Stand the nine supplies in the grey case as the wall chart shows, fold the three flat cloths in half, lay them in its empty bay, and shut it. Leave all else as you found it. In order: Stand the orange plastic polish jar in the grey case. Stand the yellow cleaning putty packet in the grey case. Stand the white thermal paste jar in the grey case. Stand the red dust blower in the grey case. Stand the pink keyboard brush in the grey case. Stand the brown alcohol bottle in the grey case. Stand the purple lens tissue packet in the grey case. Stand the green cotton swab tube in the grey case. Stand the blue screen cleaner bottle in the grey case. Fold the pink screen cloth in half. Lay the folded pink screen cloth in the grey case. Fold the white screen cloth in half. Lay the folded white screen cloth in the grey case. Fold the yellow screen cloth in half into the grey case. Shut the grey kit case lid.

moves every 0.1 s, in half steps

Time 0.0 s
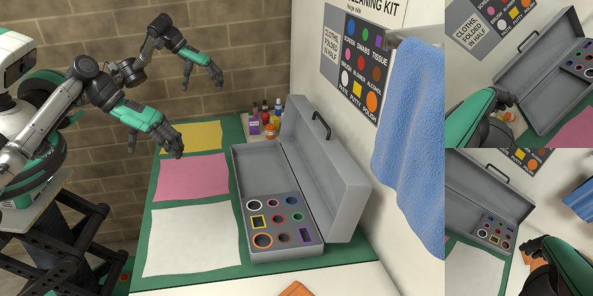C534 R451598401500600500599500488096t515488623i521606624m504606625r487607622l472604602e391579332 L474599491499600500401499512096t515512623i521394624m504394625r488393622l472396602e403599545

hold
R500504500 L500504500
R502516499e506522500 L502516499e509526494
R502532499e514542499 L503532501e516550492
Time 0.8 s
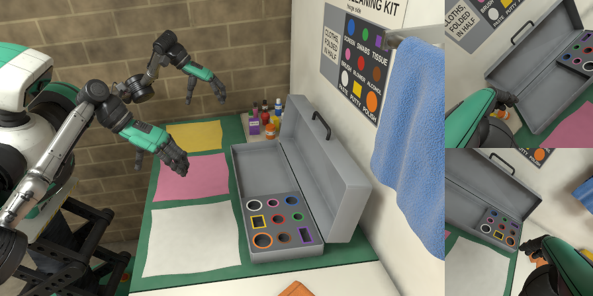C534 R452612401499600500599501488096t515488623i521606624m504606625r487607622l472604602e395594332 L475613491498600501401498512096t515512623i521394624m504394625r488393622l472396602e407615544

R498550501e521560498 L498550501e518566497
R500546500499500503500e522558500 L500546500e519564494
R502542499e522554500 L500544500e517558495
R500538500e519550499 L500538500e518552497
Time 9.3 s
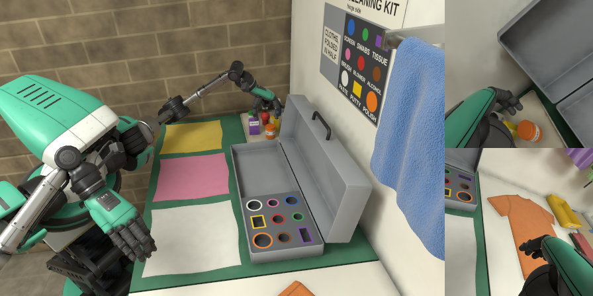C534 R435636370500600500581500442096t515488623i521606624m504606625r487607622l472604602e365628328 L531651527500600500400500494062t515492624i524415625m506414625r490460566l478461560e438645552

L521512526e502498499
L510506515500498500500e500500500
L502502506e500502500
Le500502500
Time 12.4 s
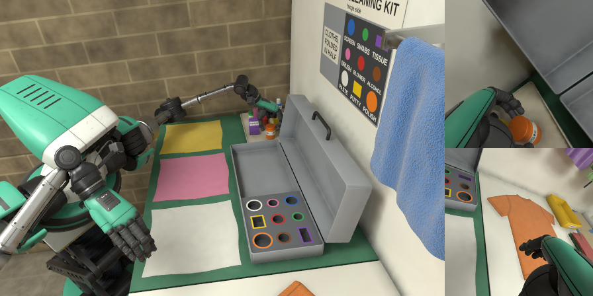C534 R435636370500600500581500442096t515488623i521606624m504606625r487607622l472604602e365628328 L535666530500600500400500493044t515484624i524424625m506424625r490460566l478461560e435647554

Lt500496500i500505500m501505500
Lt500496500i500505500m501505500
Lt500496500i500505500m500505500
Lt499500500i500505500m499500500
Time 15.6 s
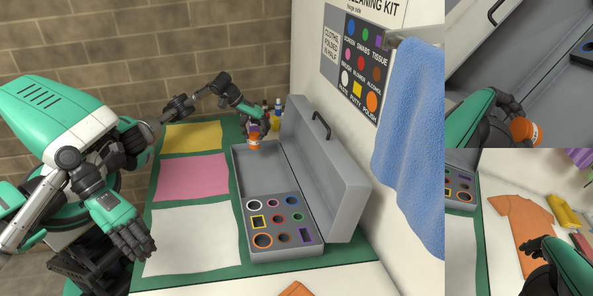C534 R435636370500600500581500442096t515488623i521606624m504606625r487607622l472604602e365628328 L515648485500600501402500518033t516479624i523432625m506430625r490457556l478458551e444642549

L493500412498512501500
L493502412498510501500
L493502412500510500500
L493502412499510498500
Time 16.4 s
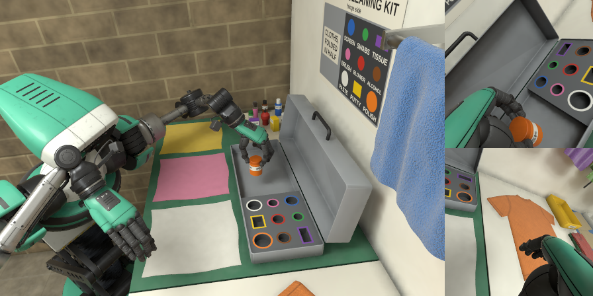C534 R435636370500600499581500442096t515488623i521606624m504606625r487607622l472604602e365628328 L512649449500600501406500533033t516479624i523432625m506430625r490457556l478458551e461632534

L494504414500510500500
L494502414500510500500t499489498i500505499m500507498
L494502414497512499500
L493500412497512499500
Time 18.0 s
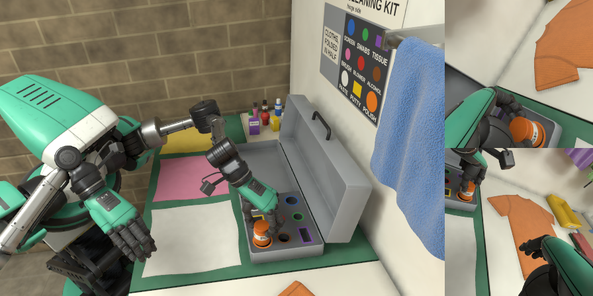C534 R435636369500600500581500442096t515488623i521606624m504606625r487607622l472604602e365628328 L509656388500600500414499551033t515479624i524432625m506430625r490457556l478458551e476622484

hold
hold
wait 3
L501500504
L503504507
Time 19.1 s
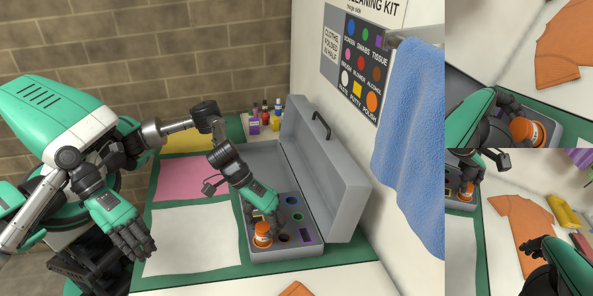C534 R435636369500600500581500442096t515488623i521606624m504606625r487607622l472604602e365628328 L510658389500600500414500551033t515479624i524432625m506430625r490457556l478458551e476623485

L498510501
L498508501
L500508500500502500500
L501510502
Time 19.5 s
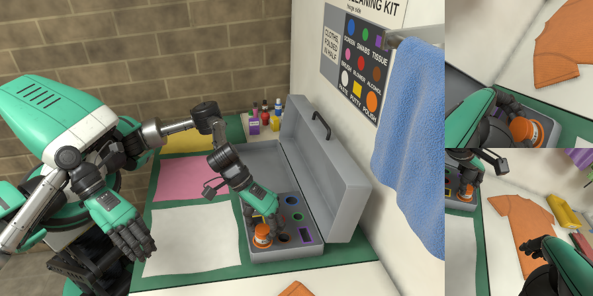C534 R435636369500600500581500442096t515488623i521606624m504606625r487607622l472604602e365628328 L510660389500600500414500552033t515479624i524432625m506430625r490457556l478458551e477624485

L501510502
L498510501
L498508501
L500508500t502488498
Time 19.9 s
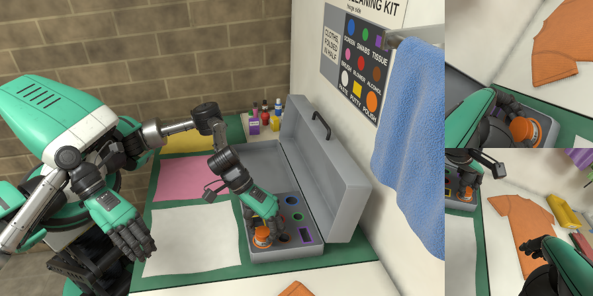C534 R435636369500600500581500442096t515488623i521606624m504606625r487607622l472604602e365628328 L510662389500600500414500552033t515479624i524432625m506430625r490457556l478458551e477625486

L500508500e499496503
L500512500
L501498502
hold
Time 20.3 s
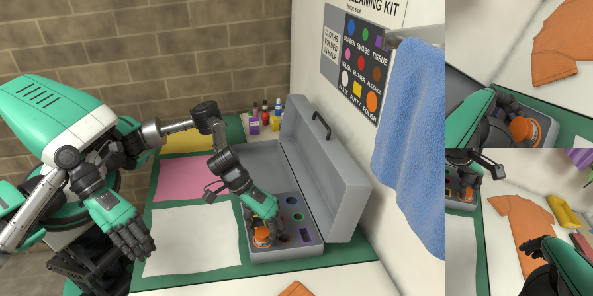C534 R435636370500600500581500442096t515488623i521606624m504606625r487607622l472604602e365628328 L510662389500600500415500552033t516479624i524432625m506430625r490457556l478458551e477625486

hold
hold
hold
Lt499488498
Lt499492499i499503499m500504499
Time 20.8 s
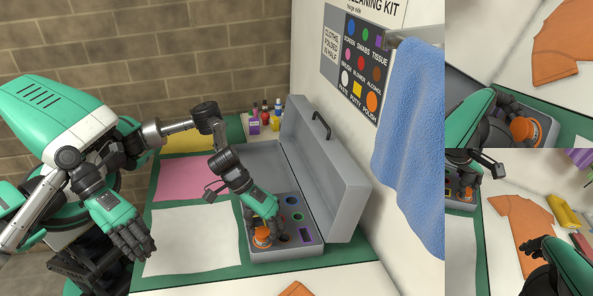C534 R435636369500600500581500442096t515488623i521606624m504606625r487607622l472604602e365628328 L510662389500600500414500552033t517479624i524432625m506430625r490457556l478458551e477625486

L501500502t500498500i500501500m500501500
Lt500501500i500499500m500499500
Lt500501500i500498500m500498500
Lt500502500i500498500m500498500
Lt500502500i500497500m500497500
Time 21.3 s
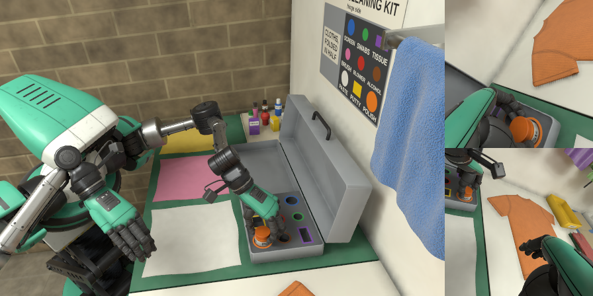C534 R435636369500600500581500442096t515488623i521606624m504606625r487607622l472604602e365628328 L510662389500600500414500552037t517481625i524430625m506428625r490457556l478458551e477625486

Lt500506500i500491500m500493500r500501502l500501501
Lt499504500r500503503l500500503
Lt499502500r500501505l500501504
Lr500501503
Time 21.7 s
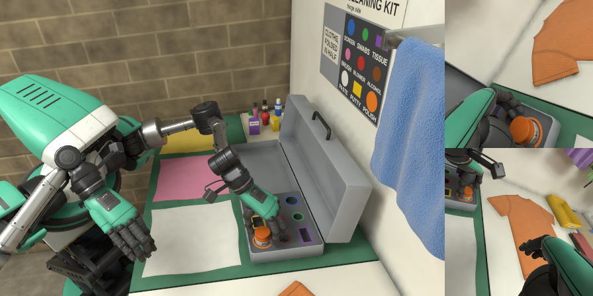C534 R435636370500600500581500442096t515488623i521606624m504606625r487607622l472604602e365628328 L510663389500600500414500552049t516486625i524422625m506421625r490459559l478459554e477625486

Lt499499500r500500502l501503504
Lr500500502l501502503
Lr500500502l501501503
Lr500500502
Lr500500502l500500502
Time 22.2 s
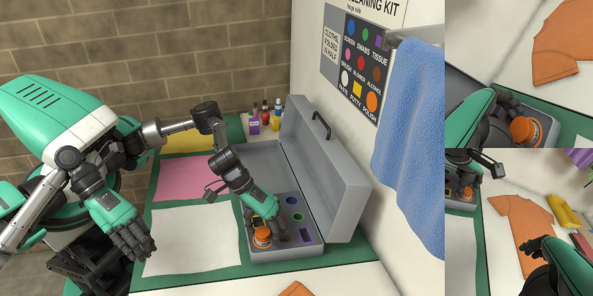C534 R435636370500600500581500442096t515488623i521606624m504606625r487607622l472604602e365628328 L510662389500600500414500552049t515485625i524421625m506421625r490459563l479461559e477625486

Lr500500502
Lr500500502
L499500498
hold
hold
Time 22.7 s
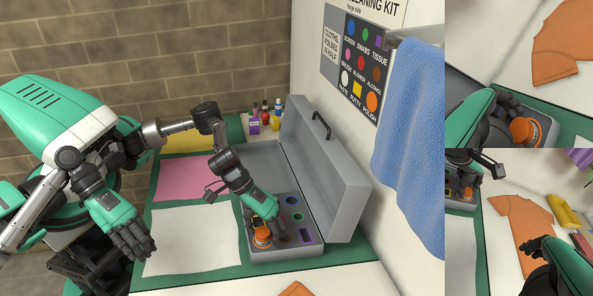C534 R435636369500600500581500442096t515488623i521606624m504606625r487607622l472604602e365628328 L510663389500600500414500552049t515485625i524421625m506421625r490459566l478461560e477625486

hold
L498486501
L498472501
L500454500
L500446504498498501500
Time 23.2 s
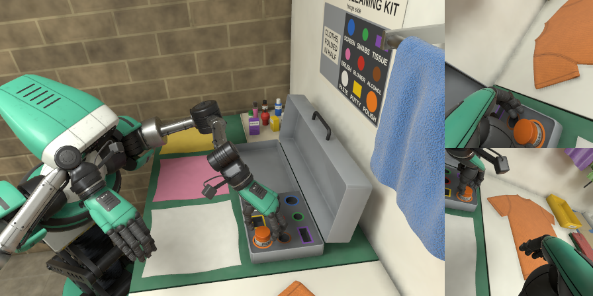C534 R435636369500600500581500442096t515488623i521606624m504606625r487607622l472604602e365628328 L510658389500600500414500552049t515485625i524421625m506421625r490459566l478461560e476623485

L500442517498496501500
L500448532500494500500
L502464555500492500500
L503482572500488500500
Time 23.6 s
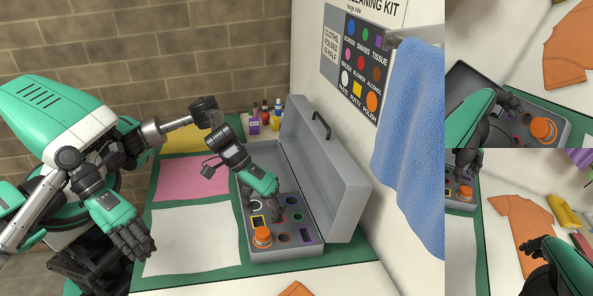C534 R435636369500600500581500442096t515488623i521606624m504606625r487607622l472604602e365628328 L510648395500600499412500548049t515485625i524421625m506421625r490459566l478461560e476621490

L503494585500486500500
L502498587500486500500
L503498589501488502500
L504496587501488502500e482506568
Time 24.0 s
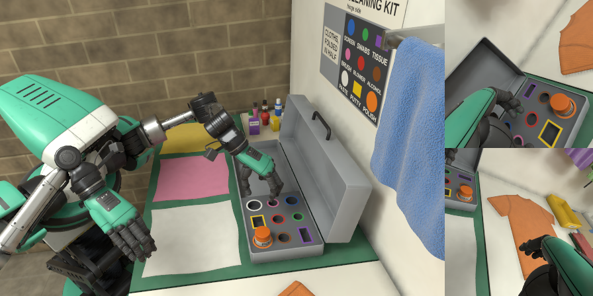C534 R435636370500600500581500442096t515488623i521606624m504606625r487607622l472604602e365628328 L511647413500600499408501540049t515485625i524421625m506421625r490459566l478461560e474623504

L504498587503486501500
L502498587502486499500
L502498587502486499500
L503496589501486502500
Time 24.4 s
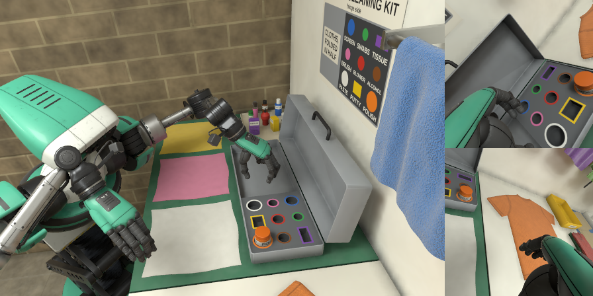C534 R435636369500600500581500442096t515488623i521606624m504606625r487607622l472604602e365628328 L512646431501600499405501530049t515485625i524421625m506421625r490459566l478461560e470626518

L503498589501486502500
L504498587500488500500
L504498587502488499500
L502498587501486502500
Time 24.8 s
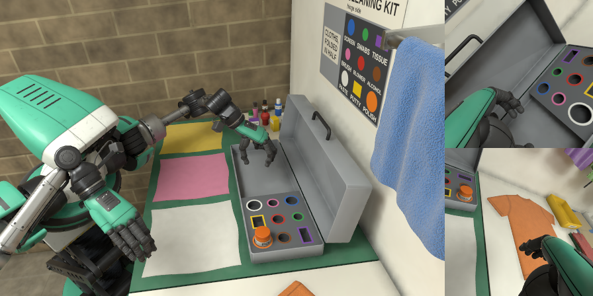C534 R435636370500600500581500442096t515488623i521606624m504606625r487607622l472604602e365628328 L513646449501600499402501521049t515485625i524421625m506421625r490459566l478461560e463630530

L502496587501486502500
L502498587501486502500
L505498588502486499500
L505498588502486499500
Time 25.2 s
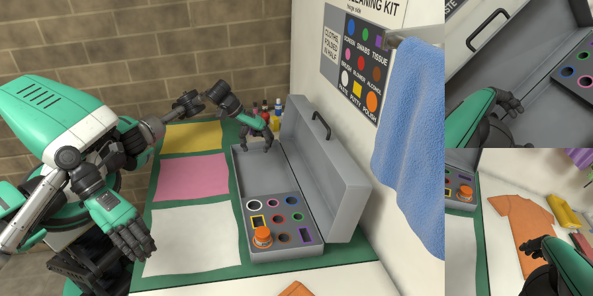C534 R435636370500600500581500442096t515488623i521606624m504606625r487607622l472604602e365628328 L514646467500600499401500511049t515485625i524421625m506421625r490459566l478461560e456635540

L502498587500486500500
L502498587501486502500
L504498587501486502500
L507498588502486499500
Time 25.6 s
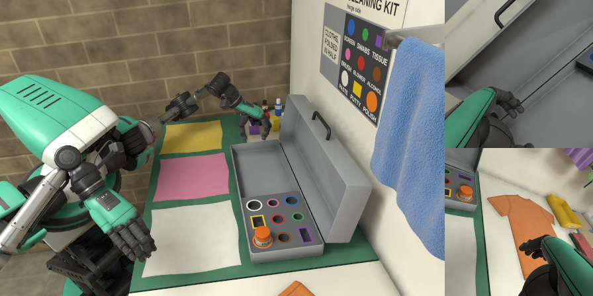C534 R435636370500600500581500442096t515488623i521606624m504606625r487607622l472604602e365628328 L515646485500600499400500501049t515485625i524421625m506421625r490459566l478461560e448640547

L509498587502486499500e468522523
L512498585500488500500e475520518
L518500583500488500500e478518515
L524500583500488500500e478512511
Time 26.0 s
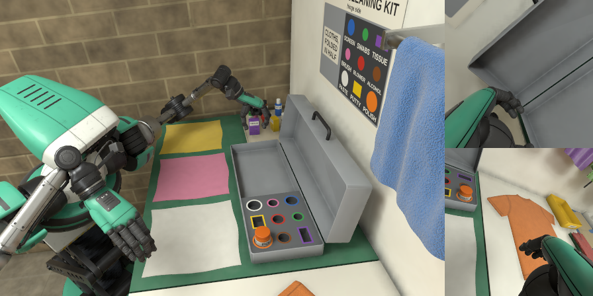C534 R435636370500600500581500442096t515488623i521606624m504606625r487607622l472604602e365628328 L517645503500600499400500492049t515485625i524421625m506421625r490459566l478461560e441644551

L530504581500488500500e486508508
L535504578502490499500e491504504
L537504578502490499500e496502501
L539504577502490499500e500500500
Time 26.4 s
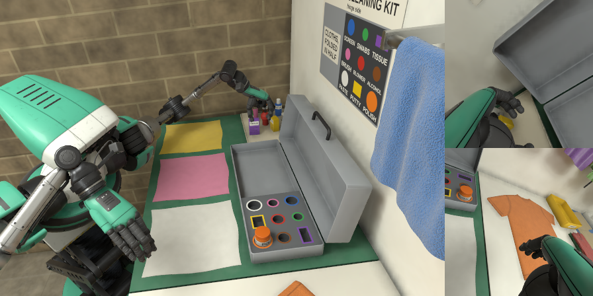C534 R435636370500600500581500442096t515488623i521606624m504606625r487607622l472604602e365628328 L524646519500600499401500485049t515485625i524421625m506421625r490459566l478461560e439645552

L539504577500490500500e502498499
L539504577500490500500e507496497
L539504577502488499500e509494494
L540506573501490497500e513492495
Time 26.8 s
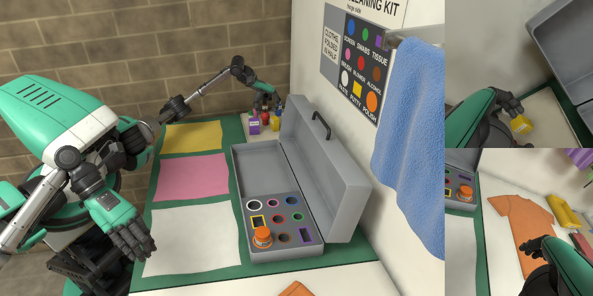C534 R435636370500600500581500442096t515488623i521606624m504606625r487607622l472604602e365628328 L533647536499600499403499477049t515485625i524421625m506421625r490459566l478461560e441644551

L534516558501492497500e507496495
L527526541
L520530522
L513524510
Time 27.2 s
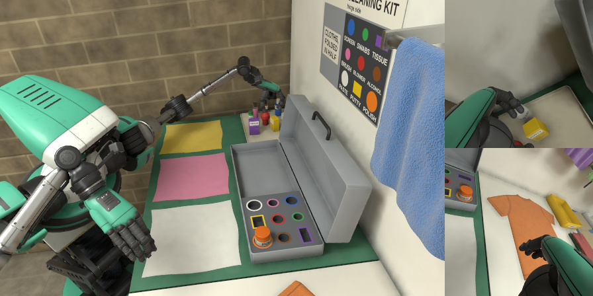C534 R435636370500600500581500442096t515488623i521606624m504606625r487607622l472604602e365628328 L539652545500600499403500474049t515485625i524421625m506421625r490459566l478461560e442643551

L506516504
L501504502500498500500
hold
hold
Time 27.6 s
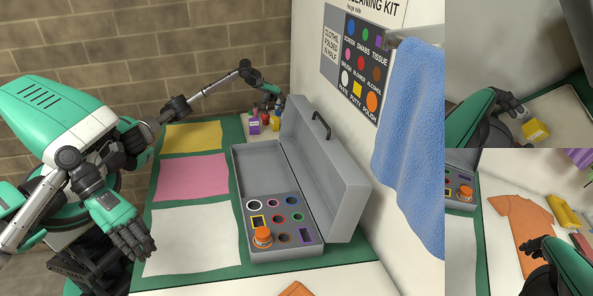C534 R435636370500600500581500442096t515488623i521606624m504606625r487607622l472604602e365628328 L540654545500600499404500473049t515485625i524421625m506421625r490459566l478461560e441644551

L502506499t500497500i500503500m500503500
L506512500502502499500t500495500i500505500m500505500
L507520502i500505500m500505500
L507526502t500495500i499502500m500502500l500500499
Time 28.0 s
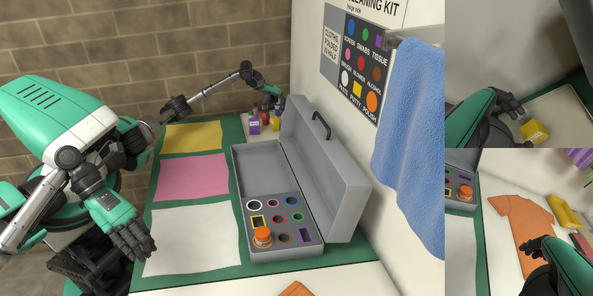C534 R435636370500600500581500442096t515488623i521606624m504606625r487607622l472604602e365628328 L541656545500600500403500474041t515481625i524426625m506426625r490459566l478461560e441644551

L504532500t500499500i500501500m500501500
L502530499t500497499i500502500m500502500
L500524500t499500500i500501500m500501500l501500500
L498518501
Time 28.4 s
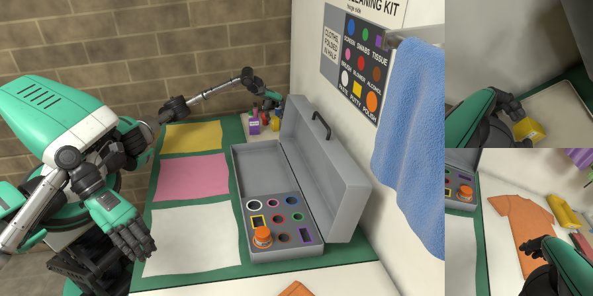C534 R435636370500600500581500442096t515488623i521606624m504606625r487607622l472604602e365628328 L541663546500600500403500474036t515478624i524428625m506427625r490459566l478461559e439645552

hold
L500502500t500501500
hold
hold
Lt500496500i500503500m500503500
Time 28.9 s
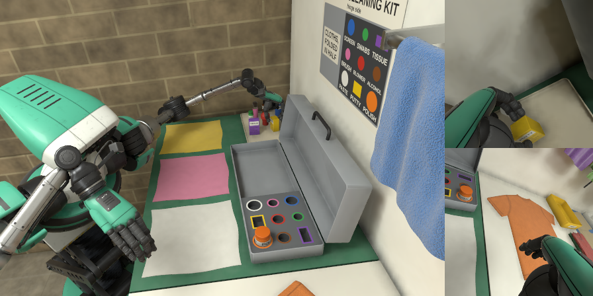C534 R435636370500600500581500442096t515488623i521606624m504606625r487607622l472604602e365628328 L541664546500600500403500474037t515480625i524427625m506427625r490459566l479461559e439645552

Lt500494500i500505500m500505500
Lm500505500
Lt500495500i500505500m500505500
Lt500495500i500505500m500505500
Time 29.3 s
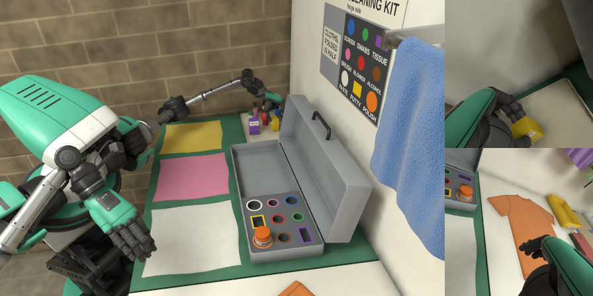C534 R435636370500600500581500442096t515488623i521606624m504606625r487607622l472604602e365628328 L541664546500600500403500474025t515473625i524434625m506434625r490459566l479461559e439645552

Lt500495500i500505500m500505500
Lt500497499i500501499m500501499
Lt501493498i499502499m500502499r500500499l500500499
Lt501488497i499504499m500504498r500500497l500500497
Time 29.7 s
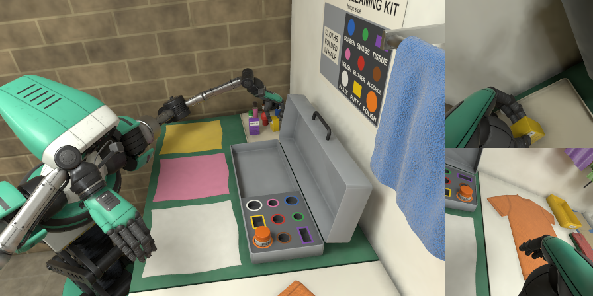C534 R435636370500600500581500442096t515488623i521606624m504606625r487607622l472604602e365628328 L541664546500600500403500474023t515472624i524434625m506434625r490459565l479461559e439645552

Lt501488497i499505499m500505498l501500497
Li499507499m500506498r500500497
Lm500507498r500500497l501499498
Ll500500498
